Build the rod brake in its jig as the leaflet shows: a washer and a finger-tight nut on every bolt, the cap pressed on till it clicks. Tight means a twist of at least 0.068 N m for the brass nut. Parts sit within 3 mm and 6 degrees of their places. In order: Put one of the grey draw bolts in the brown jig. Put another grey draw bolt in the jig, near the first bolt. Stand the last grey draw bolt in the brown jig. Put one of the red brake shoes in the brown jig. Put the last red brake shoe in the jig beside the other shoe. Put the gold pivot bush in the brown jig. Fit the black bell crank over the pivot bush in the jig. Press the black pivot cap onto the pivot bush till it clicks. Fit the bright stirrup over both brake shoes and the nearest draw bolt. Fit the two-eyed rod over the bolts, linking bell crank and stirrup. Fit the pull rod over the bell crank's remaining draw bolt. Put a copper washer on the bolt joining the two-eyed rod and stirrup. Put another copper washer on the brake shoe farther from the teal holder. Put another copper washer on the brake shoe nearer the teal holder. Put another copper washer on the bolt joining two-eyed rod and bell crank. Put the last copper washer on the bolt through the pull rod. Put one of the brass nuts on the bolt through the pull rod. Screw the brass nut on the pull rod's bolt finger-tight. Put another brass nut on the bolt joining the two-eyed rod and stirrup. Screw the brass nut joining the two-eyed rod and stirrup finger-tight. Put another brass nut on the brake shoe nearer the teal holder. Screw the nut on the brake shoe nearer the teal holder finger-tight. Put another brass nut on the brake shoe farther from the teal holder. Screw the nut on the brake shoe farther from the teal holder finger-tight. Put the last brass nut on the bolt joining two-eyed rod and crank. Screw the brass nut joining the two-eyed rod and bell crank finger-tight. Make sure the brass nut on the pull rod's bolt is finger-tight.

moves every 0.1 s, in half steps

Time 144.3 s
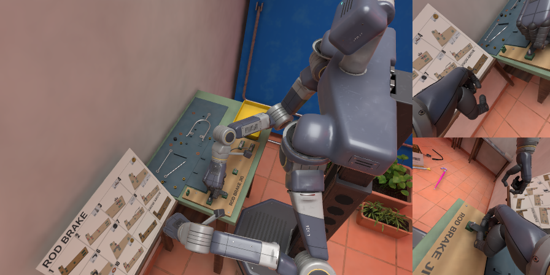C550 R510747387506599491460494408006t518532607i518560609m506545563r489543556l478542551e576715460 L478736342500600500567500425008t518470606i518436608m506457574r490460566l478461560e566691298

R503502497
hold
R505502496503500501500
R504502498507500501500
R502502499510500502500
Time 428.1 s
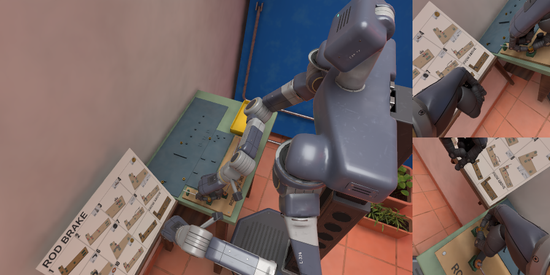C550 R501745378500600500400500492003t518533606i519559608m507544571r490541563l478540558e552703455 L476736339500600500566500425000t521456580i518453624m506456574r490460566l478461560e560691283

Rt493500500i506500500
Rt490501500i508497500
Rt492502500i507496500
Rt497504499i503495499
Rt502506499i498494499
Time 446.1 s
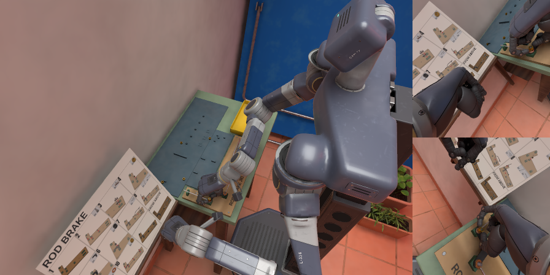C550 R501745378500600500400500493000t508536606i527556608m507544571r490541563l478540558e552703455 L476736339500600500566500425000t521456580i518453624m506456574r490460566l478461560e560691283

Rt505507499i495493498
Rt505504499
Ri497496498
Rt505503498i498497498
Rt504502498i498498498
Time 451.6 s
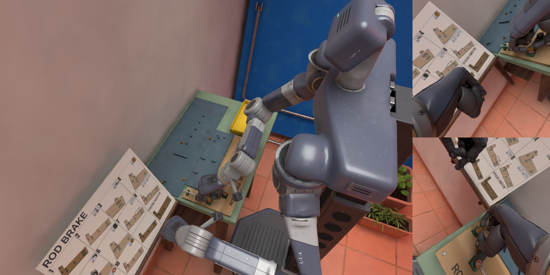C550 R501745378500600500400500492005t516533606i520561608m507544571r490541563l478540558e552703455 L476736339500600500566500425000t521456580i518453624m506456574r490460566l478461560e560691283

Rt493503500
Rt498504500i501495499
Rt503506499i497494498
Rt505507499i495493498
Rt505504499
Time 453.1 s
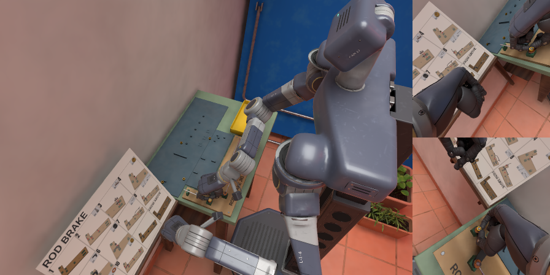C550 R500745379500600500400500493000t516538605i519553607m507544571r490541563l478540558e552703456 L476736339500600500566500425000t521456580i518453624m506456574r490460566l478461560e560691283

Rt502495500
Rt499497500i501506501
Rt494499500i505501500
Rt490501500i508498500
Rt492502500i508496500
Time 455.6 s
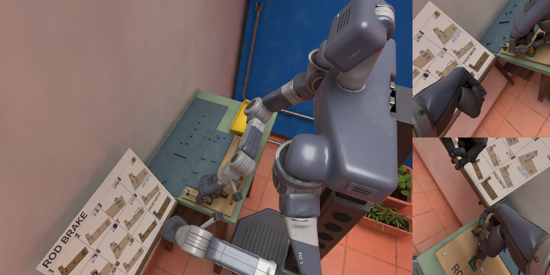C550 R501745378500600500400500492002t510534606i525558608m507544571r490541563l478540558e552703455 L476736339500600500566500425000t521456580i518453624m506456574r490460566l478461560e560691283

Rt500504500i501495499
Rt504506499i497493498
Rt505507499i496493498
Rt504504499
Rt504503499i497497498
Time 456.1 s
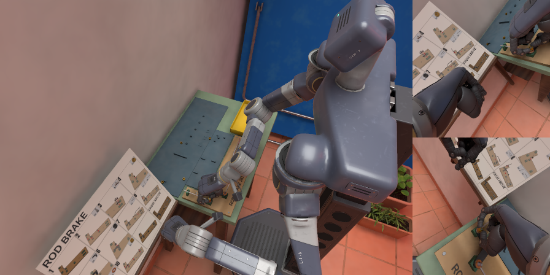C550 R501745378500600500400500493000t510538606i525553608m507544571r490541563l478540558e552703455 L476736339500600500566500425000t521456580i518453624m506456574r490460566l478461560e560691283

Rt505503499i497497498
R503500501t505503498i496497498
Rt506503498
Ri497497498
Rt506504498i498496498
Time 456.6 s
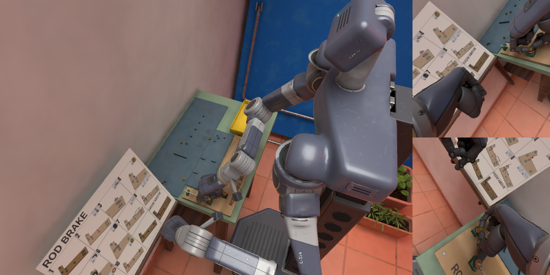C550 R500745378500600500400500493000t514536607i521555609m507544571r490541563l478540558e552703455 L476736339500600500566500425000t521456580i518453624m506456574r490460566l478461560e560691283

hold
Rt504505497
Rt502499499i499502499
Rt502498499i499505500
Rt500498500
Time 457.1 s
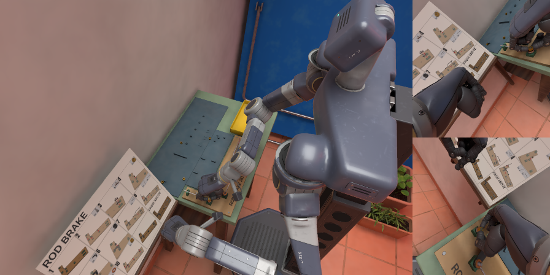C550 R501746378500600500400500492002t518534606i518557608m507544571r490541563l478540558e552703455 L476736339500600500566500425000t521456580i518453624m506456574r490460566l478461560e560691283

Rt497499500i503503500
Rt493500500i507500500
Rt491502500i509497500
Rt492503500i506496500
Rt497504500i502495499
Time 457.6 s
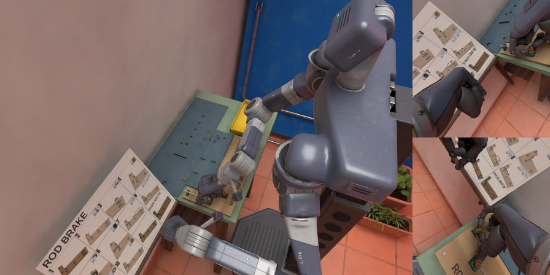C550 R501746378500600500400500493001t509534606i527558609m507544571r490541563l478540558e552703455 L476736339500600500566500425000t521456580i518453624m506456574r490460566l478461560e560691283

Rt502505499i498494498
Rt505507499i496493498
Rt505505499
Ri496496499
Rt505503498
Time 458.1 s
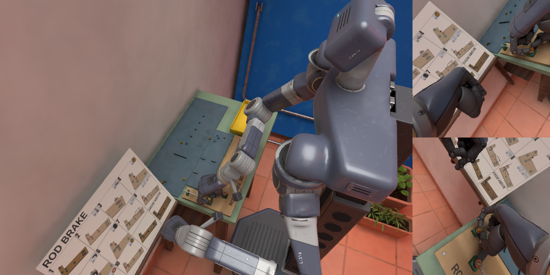C550 R500745378500600500400500493000t511538607i525553609m507544571r490541563l478540558e552703455 L476736339500600500566500425000t521456580i518453624m506456574r490460566l478461560e560691283

Ri497497497
Rt505503498i497496497
Rt506504497
Ri497496498
Rt506505497i498496498
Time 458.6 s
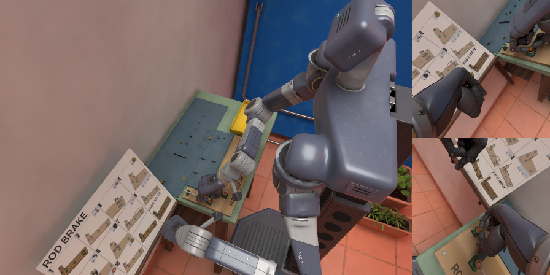C550 R500745378500600500400500493000t514536607i521555608m507544571r490541563l478540558e552703455 L476736339500600500566500425000t521456580i518453624m506456574r490460566l478461560e560691283

hold
Rt502500500i499501500
Rt502499499i500504500
Rt501498499i499505500
Rt499498499i501504500
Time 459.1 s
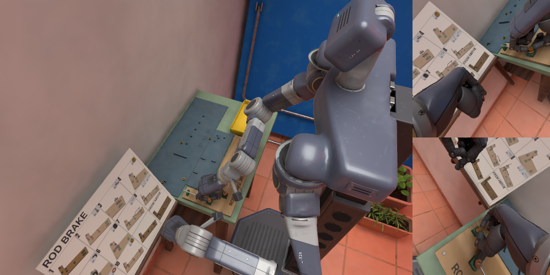C550 R501746378500600500400500492003t518534606i518559608m507544571r490541563l478540558e552703455 L476736339500600500566500425000t521456580i518453624m506456574r490460566l478461560e560691283

Rt495499500i505501500
Rt491501500i508498500
Rt491502500i508496499
Rt495503500i504496499
Rt500505500i499495499
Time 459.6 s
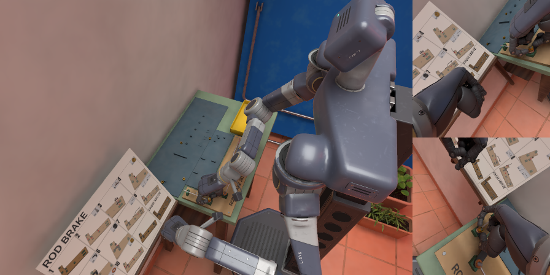C550 R501746378500600500400500493002t509534606i527558608m507544571r490541563l478540558e552703455 L476736339500600500566500425000t521456580i518453624m506456574r490460566l478461560e560691283

Rt504507499i496493499
Rt505507498i496493498
Rt505504499
Ri497496498
Rt505503499i497497498
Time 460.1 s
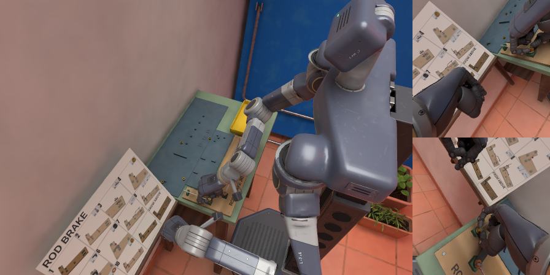C550 R500745378500600500400500493000t511538606i525553608m507544571r490541563l478540558e552703455 L476736339500600500566500425000t521456580i518453624m506456574r490460566l478461560e560691283

Rt505503498i497497498
Rt505502498i497497498
Rt505502498
Rt505503498i497497498
Rt505503498i499498499
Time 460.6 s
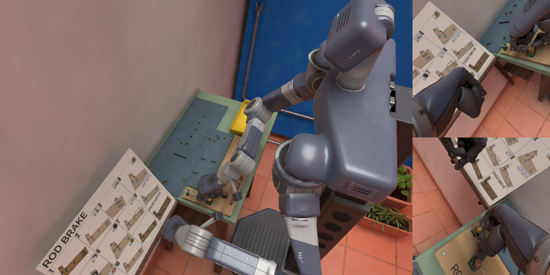C550 R500745378500600500400500493000t515537606i520553608m507544571r490541563l478540558e552703455 L476736339500600500566500425000t521456580i518453624m506456574r490460566l478461560e560691283

hold
Rt503501499i500500499
Rt502498499i499505500
Rt502496500i499507501
hold
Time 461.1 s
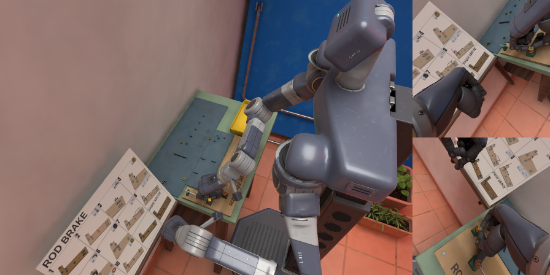C550 R501746378500600500400500492001t517534605i519557607m507544571r490541563l478540558e552703455 L476736339500600500566500425000t521456580i518453624m506456574r490460566l478461560e560691283

Rt501498500
hold
Rt499500500
Rt500500501
Rt500499501i500501500m500500502r500499501
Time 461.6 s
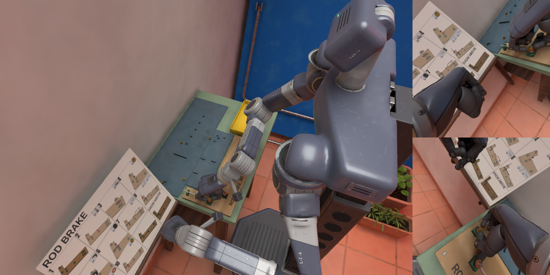C550 R501746378500600500400500492005t518532606i518560608m507544571r490541563l478540558e552703455 L476736339500600500566500425000t521456580i518453624m506456574r490460566l478461560e560691283

Rt500499501i500502500m499499503r500499503l501499502
Rr500500502
Rt499499500i499502500r500500502l500499501
hold
Rt500499500
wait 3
R503498501
hold
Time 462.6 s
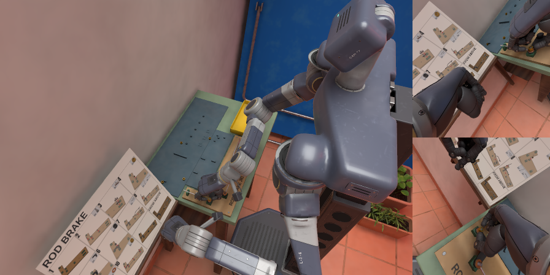C550 R501745378500600500400500493008t518530607i518563608m506543574r490540566l478539559e552703455 L476736339500600500566500425000t521456580i518453624m506456574r490460566l478461560e560691283

R503496501
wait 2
R503500501
Rt500505500i501495500
hold
Ri501494500
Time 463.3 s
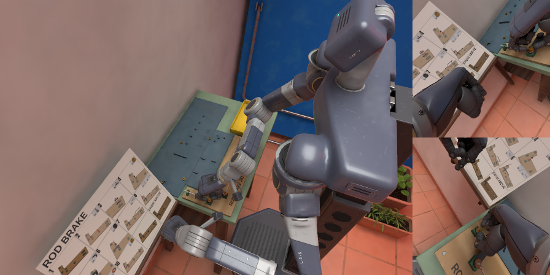C550 R501745378500600500400500493003t518534607i518560608m506543574r490540566l478539559e552703455 L476736339500600500566500425000t521456580i518453624m506456574r490460566l478461560e560691283

Ri501494500
Rt500497499i500499499
Rt500500498i500498498m500500499r500500499
Rt500502497i500497497m501500497r500500497l501500497
hold
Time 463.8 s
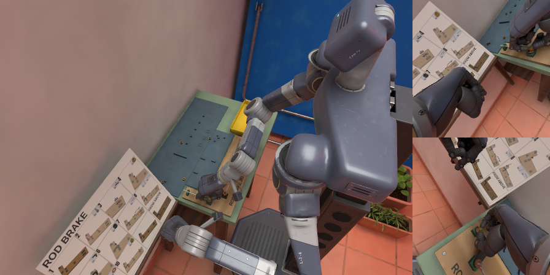C550 R501745378500600500400500493001t518534606i519557607m506543573r490540565l478539559e552703455 L476736339500600500566500425000t521456580i518453624m506456574r490460566l478461560e560691283

Rt500503499i500496499m500500497r500500497
Rm500500497r500500497l501500498
Rm500500497l500500498
Rt500503499i501496498m500500497r500500497l500500498
Rm500500497r500500497l500501498
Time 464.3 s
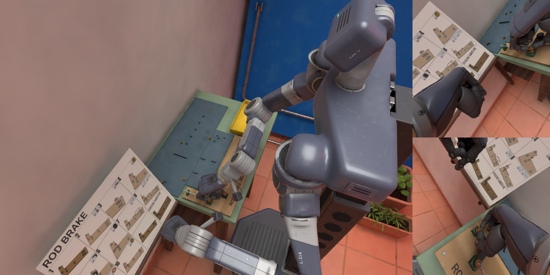C550 R501745378500600500400500493000t518535606i519556608m507543569r491540561l479539555e552703455 L476736339500600500566500425000t521456580i518453624m506456574r490460566l478461560e560691283

hold
Rm500501497r499501498l500501498
hold
hold
Rr500502499l500501500
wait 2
Ri500499499m500500501r500499501l500499501
Rt500498500i500504500m500500502r500498502l500499502
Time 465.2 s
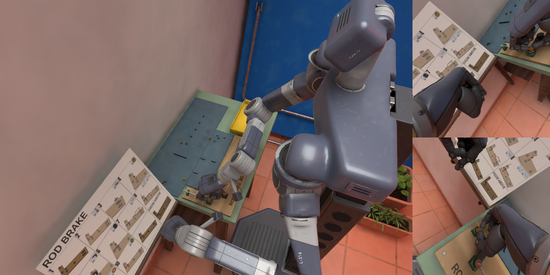C550 R501745378500600500400500493001t517535606i519556608m507544565r490542558l478541553e552703455 L476736339500600500566500425000t521456580i518453624m506456574r490460566l478461560e560691283

Rt499498500i501505500m500500503r500498503
Rt496498500i504503500m500500503r500499503l501500502
Rt493500500i507499500m500500503l501500502
Rt492502500i508497500r500500502
Rt494503500i505496500m500500502
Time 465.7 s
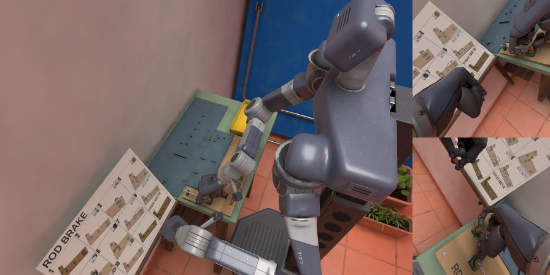C550 R501745378500600500400500493002t510534606i527558608m507544569r490540562l479540556e552703455 L476736339500600500566500425000t521456580i518453624m506456574r490460566l478461560e560691283

Rt498504500i500495500r500500501l500500501
Rt503506499i497494499r500500501
Rt505507499i496493498m500500501
Rt505504499i497495498r500500501l500500501
hold
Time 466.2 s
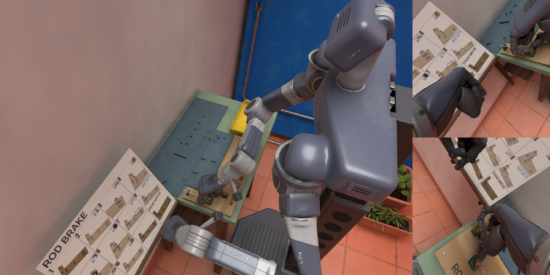C550 R501745378500600500400500493000t511538606i525553608m507544571r490540563l478540557e552703455 L476736339500600500566500425000t521456580i518453624m506456574r490460566l478461560e560691283

Rt505503498i497497497
Rt505503498i496497497r500500501
Rt506503498m500500501
Rt506503498i497496497
Ri497496497
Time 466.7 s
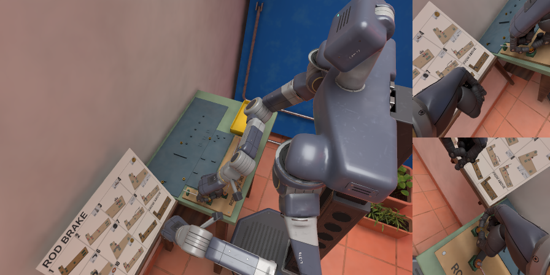C550 R501745378500600500400500493000t515535606i521555608m507544572r490540564l478540557e552703455 L476736339500600500566500425000t521456580i518453624m506456574r490460566l478461560e560691283

Rt505504497
hold
Rt502499500i499501500
Rt502498500i500504500
Rt501498500i500505500
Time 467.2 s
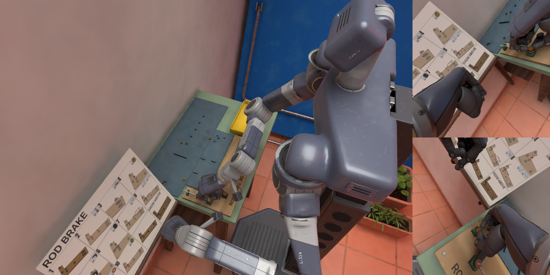C550 R501745378500600500400500492002t518534606i518557608m507544572r490540564l478540557e552703455 L476736339500600500566500425000t521456580i518453624m506456574r490460566l478461560e560691283

Rt498499499i502504499
Rt493500500i506501500
Rt490501500i508497500
Rt491502500i507496500
Rt496503500i503495500
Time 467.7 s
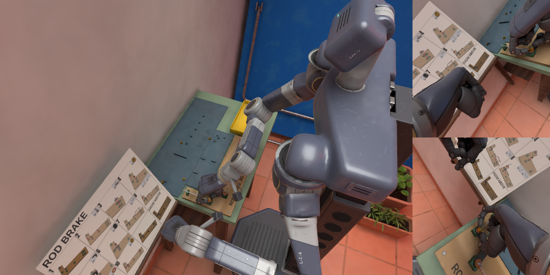C550 R501745378500600500400500493002t508534606i527557608m507544572r490540564l478540557e552703455 L476736339500600500566500425000t521456580i518453624m506456574r490460566l478461560e560691283

Rt501505499i499494499
Rt505507499i496493498
Rt506505499
Ri497496498
hold
